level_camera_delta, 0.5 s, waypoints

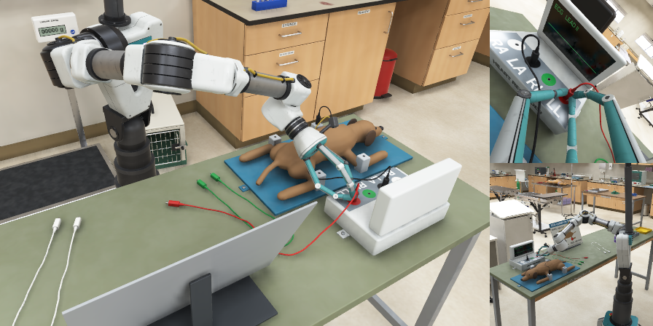R 289 653 778, 62 48 -62, -64 -15 -75, 5, tips 0 -14 197, 2 5 198, -5 4 198. Base. Camera 728, 2 59 81, 100 -3 0

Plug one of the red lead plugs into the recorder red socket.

R500519498501500501499t500499500i502500500m499500500 B500500500
